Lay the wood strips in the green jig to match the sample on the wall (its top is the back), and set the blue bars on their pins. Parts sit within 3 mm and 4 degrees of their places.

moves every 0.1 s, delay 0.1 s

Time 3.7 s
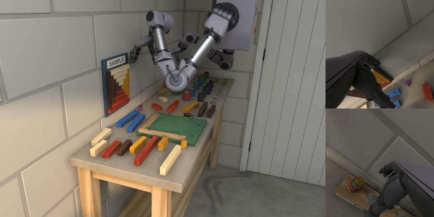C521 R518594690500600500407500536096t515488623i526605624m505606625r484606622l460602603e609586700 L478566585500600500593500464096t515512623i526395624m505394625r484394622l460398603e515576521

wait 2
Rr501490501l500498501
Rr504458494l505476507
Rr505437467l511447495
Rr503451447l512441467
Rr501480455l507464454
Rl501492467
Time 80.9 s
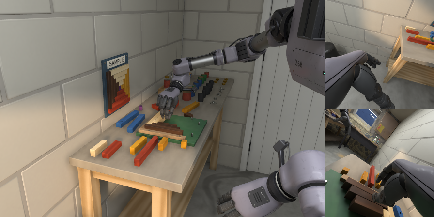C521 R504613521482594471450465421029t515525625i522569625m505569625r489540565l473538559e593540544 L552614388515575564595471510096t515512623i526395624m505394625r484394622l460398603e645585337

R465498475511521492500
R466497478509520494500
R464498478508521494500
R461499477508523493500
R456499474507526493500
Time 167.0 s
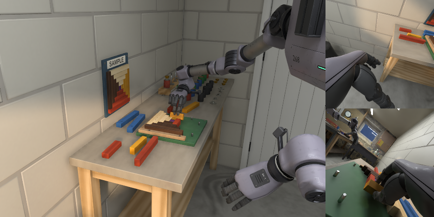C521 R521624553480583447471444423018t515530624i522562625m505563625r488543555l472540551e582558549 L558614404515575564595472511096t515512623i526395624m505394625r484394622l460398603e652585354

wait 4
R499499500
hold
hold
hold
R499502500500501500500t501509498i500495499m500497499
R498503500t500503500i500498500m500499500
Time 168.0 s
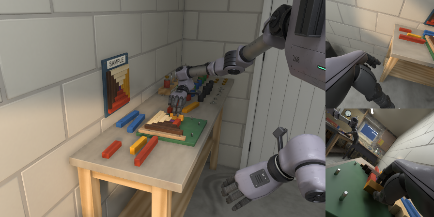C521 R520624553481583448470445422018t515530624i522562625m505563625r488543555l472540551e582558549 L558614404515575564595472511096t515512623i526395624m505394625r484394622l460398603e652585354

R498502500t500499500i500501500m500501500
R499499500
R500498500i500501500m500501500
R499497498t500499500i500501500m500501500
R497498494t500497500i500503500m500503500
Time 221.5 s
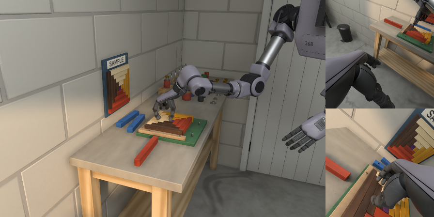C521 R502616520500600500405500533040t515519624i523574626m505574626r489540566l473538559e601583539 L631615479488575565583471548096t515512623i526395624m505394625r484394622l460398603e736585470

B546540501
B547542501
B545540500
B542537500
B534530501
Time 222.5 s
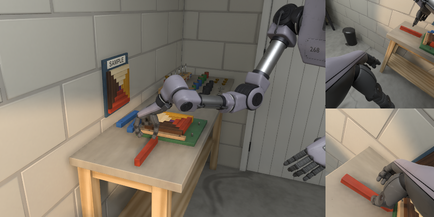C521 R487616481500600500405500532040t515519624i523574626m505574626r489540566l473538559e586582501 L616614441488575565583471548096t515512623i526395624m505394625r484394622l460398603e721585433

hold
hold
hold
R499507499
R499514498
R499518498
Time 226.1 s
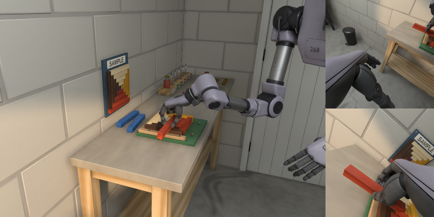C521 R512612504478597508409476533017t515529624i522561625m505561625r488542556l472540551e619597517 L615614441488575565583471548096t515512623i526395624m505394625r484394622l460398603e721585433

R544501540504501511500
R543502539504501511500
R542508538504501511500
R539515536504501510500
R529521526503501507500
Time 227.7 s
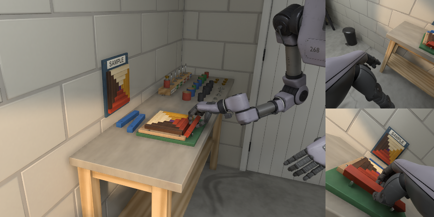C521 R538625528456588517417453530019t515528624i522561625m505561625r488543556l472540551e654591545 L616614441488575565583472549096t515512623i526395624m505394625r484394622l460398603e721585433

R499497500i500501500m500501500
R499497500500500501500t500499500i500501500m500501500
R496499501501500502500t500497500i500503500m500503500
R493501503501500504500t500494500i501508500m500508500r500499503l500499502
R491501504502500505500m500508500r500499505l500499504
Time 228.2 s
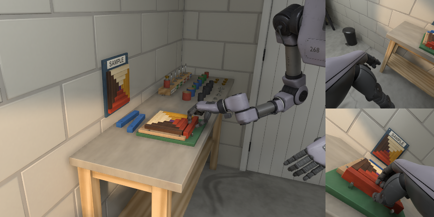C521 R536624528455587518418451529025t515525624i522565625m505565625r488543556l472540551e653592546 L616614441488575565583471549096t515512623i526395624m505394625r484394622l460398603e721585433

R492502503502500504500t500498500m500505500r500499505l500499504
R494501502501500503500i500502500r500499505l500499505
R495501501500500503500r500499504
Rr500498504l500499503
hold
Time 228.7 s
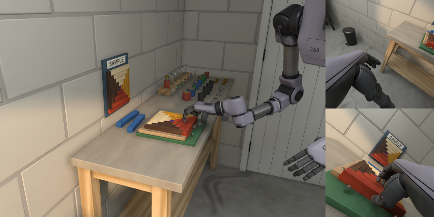C521 R533624530449584519421445529036t515520624i523571625m505571625r489541564l473538558e650592548 L616614441488575565583471549096t515512623i526395624m505394625r484394622l460398603e721585433

Rt500503500r500499502
R499500501t501503500
Rt501501500i500502500m500502500
R502498499t501497500i501506500m500506500
R505494497t501497500
R505486498t500497500
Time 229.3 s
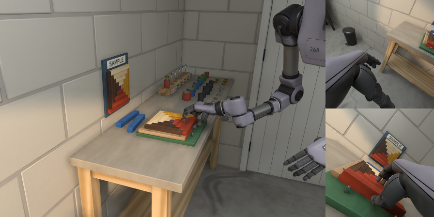C521 R534623529449584519421445529043t515518625i523576625m505576625r489540566l473538559e651592548 L615614441488575565583472549096t515512623i526395624m505394625r484394622l460398603e721585433

R499477500500500499500
R484466505499500496500
R469461509497499493500
R455467513496498490500
R448480515496498488500
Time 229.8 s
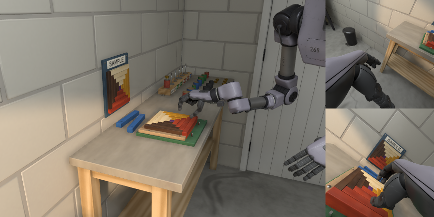C521 R524609532456589515416454529046t515517625i523577625m505577625r489540566l473538559e638594552 L616614441488575565583472549096t515512623i526395624m505394625r484394622l460398603e721585433

R443490516496498486500
R441495518496498486500
R441497518497499486500
R442499518497499486500
R443502517496499486500
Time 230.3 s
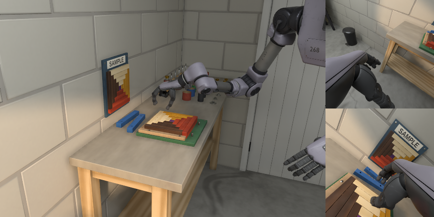C521 R495606541479598507407478529046t515517625i523577625m505577625r489540566l473538559e600586563 L616614441488575565583472549096t515512623i526395624m505394625r484394622l460398603e721585433

R444508517496498487500
R448521515496499488500
R456531513497499490500
R471536508498499493500
R485532504
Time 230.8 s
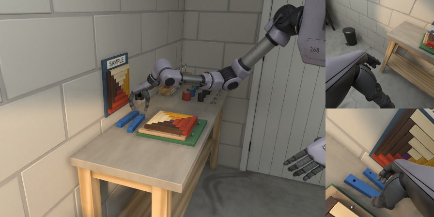C521 R472617548500600500404500527046t515517625i523577625m505577625r489540566l473538559e577578553 L615614441488575565583472549096t515512623i526395624m505394625r484394622l460398603e721585433

R496526501
R499519500
R500510500
hold
R501501499500500500500
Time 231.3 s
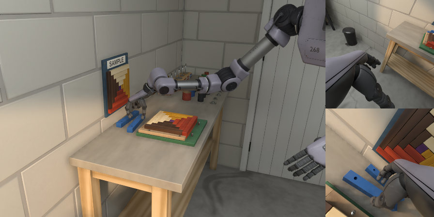C521 R471625549500600500404500527046t515517625i523577625m505577625r489540566l473538559e576579550 L616614441488575565583472549096t515512623i526395624m505394625r484394622l460398603e721585433

hold
R500501500t500503500i500498500m500498500
R500505500t500506500i500495500m500495500
R500509499t500506500m500495500
R500513499t500505500i500495500m500495500
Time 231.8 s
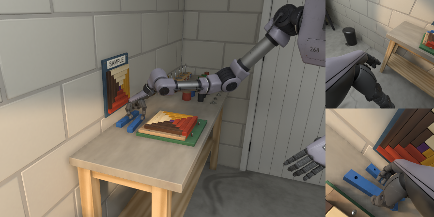C521 R471627548500600500404500527037t515521625i523573625m505573625r489540566l473538559e576579549 L615614441488575565583472549096t515512623i526395624m505394625r484394622l460398603e721585433

R500513499t500505500i500495500m500495500
R500509500t500504500i500495500m500495500
Rt500505500i500495500m500495500
Rt500505500i500495500m500494500
Rt500501500i500499500m500499500
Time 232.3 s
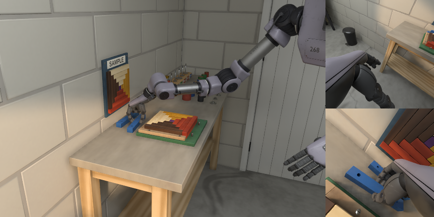C521 R471630548500600500404500527025t515526625i522567626m505566626r489540566l473538559e576579548 L615614441488575565583472549096t515512623i526395624m505394625r484394622l460398603e721585433

Rt500506498i500498499m500498498r500500499
Rt501511497i500496499m500495498r500500497l500500498
Rt501514496i500494498m500493497
Rr500500497l500500497
Ri499493499r500500497
Rm500493498r500500497l500500498
R500498500r500500497l500500498
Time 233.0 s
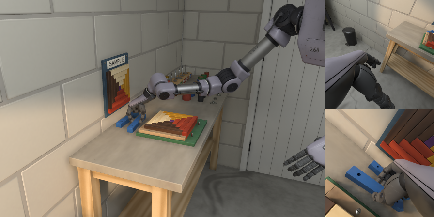C521 R471631548500600500404500527024t515528624i522566625m505566625r489540561l473538556e576579548 L616614441488575565583472549096t515512623i526395624m505394625r484394622l460398603e721585433

R501488499
R504476499r500501497l500501498
R516464495501501502500
R532460491501501504500
R547470486502501506500r500501499l500501498
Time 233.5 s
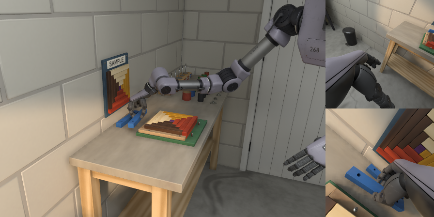C521 R475619547497600501404497528024t515528624i522566626m505566625r488541557l473539553e583581555 L615614441488575565583472549096t515512623i526395624m505394625r484394622l460398603e721585433

R554480484502502506500
R560491481502502507500
R560498482501502507500r500501499l500501499
R563501481502502507500
R562501481502502507500
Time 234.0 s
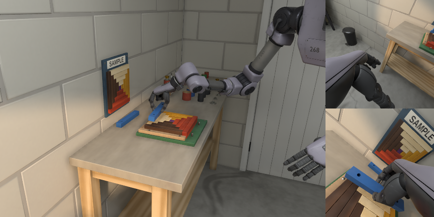C521 R503612538484599505406484530024t515528624i522566626m505566625r488542556l472540551e610590561 L615614441488575565583471548096t515512623i526395624m505394625r484394622l460398603e721585433

R560501482502502507500
R561502482502502507500
R562505482502502507500
R559509482503502507500
R544516487502501505500
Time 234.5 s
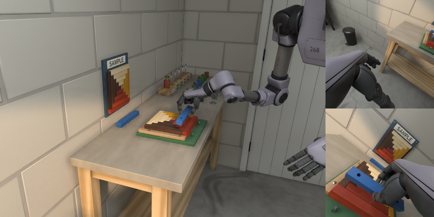C521 R534613529472595510410470533024t515528624i522566626m505566625r488543556l472540550e647594543 L616614441488575565583471549096t515512623i526395624m505394625r484394622l460398603e721585433

R528522491501501503500
R512522497
R505518498
R501510500
hold
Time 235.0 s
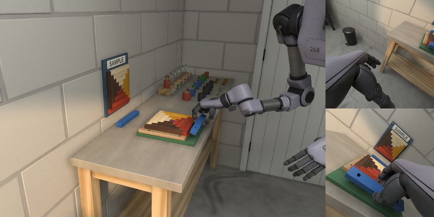C521 R544622526468594513412466533024t515528624i522566626m505566625r488543556l472540550e658591538 L616614441488575565583471549096t515512623i526395624m505394625r484394622l460398603e721585433

hold
hold
R499502500500499501500
R497503500499498501500
R496503501
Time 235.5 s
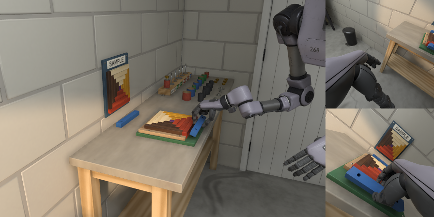C521 R543623526467594512412465532024t515528624i522566626m505566625r488543556l472540550e657591540 L616614441488575565583471549096t515512623i526395624m505394625r484394622l460398603e721585433

R496501501
R497500501
R498500501
R498501501
hold
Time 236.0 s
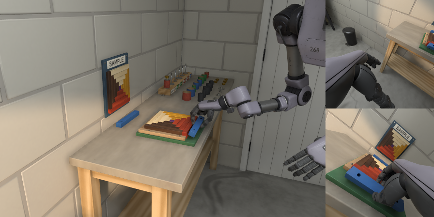C521 R542624526467594511412466532024t515528624i522566626m505566625r488543556l472540550e656591541 L616614441488575565583472549096t515512623i526395624m505394625r484394622l460398603e721585433

R500501500
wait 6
R500500501
hold
hold
R500500500
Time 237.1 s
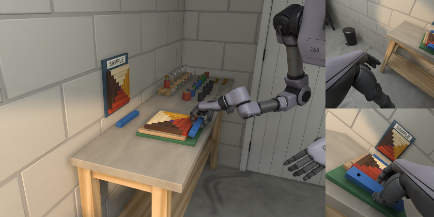C521 R542624526467594511412466532024t515528624i522566626m505566625r488543556l472540550e656591542 L616614441488575565583472549096t515512623i526395624m505394625r484394622l460398603e721585433

Rt501510498i500495498m500495498
Rt500503499i500498499m500498499
Rt500499500i500501500m500501500
hold
Ri500501500m500501500
Rt500499500i500502500m500501500
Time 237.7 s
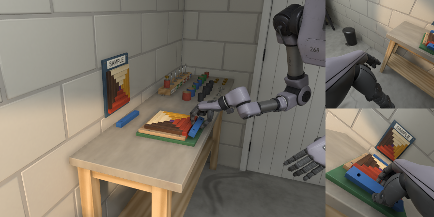C521 R542624526467594511412465532027t515526625i522567625m505567626r488543556l472540550e656591542 L616614441488575565583472549096t515512623i526395624m505394625r484394622l460398603e721585433

Rt500497500i500504500m500503500
Rt500495500i501508500m500505500r500499503l500499502
Rr500498506l501498505
Rt500498500i500503500r500497506l501498506
Ri500499500r500499506l500498505
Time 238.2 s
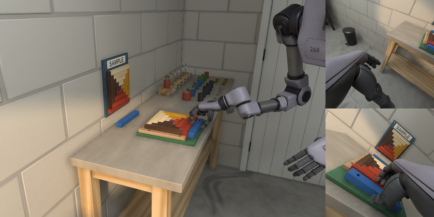C521 R542624526467594511412465532037t515521625i523575625m505571625r489541560l473539554e656591542 L616614441488575565583472549096t515512623i526395624m505394625r484394622l460398603e721585433

Ri500498500m500502500r500500504l500499504
Rm500503500r500500503
Rm500502500
R500499500r500500501
R500496500m500499500
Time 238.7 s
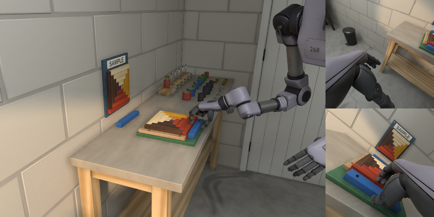C521 R542624526467594511412465532038t515521625i523573625m505573625r489540566l473537559e656591542 L615614441488575565583472549096t515512623i526395624m505394625r484394622l460398603e721585433

R501493499500500499500
R508494497499501497500
R514497495499502494500
R512502496499501494500
R505506498499500495500
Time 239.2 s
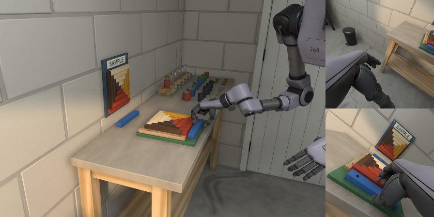C521 R546622525473596510411471534037t515521625i523573625m505572625r489540566l473537559e658591537 L616614441488575565583471549096t515512623i526395624m505394625r484394622l460398603e721585433

R500508501498500496500
R498507501
R498505501
R498504500500500499500
hold
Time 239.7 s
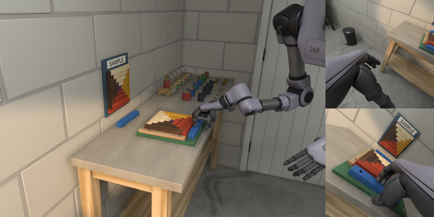C521 R546625525477597508409475534037t515521625i523573625m505572625r489540566l473537559e656592538 L615614441488575565583472549096t515512623i526395624m505394625r484394622l460398603e721585433

hold
hold
R500496500t500502500i500498500m500499501
R499490500i500499500m500500501
R495482498500499500500t500507499i500497500m500497500r500500499
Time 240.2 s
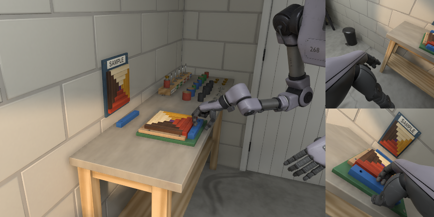C521 R546624525478597509409476534035t515522625i523571625m505572626r489540566l473537559e656592538 L616614441488575565583471549096t515512623i526395624m505394625r484394622l460398603e721585433

R487479494500498499500t501511498i500495499m500495498r500500497l500500498
R470483486499496497500t500501500i500499500m500499500r500500501l500500501
R453490479498493495500m500500501l500500501
R443495476499492495500i500501501m500501501r500500502
R443497476499492495500
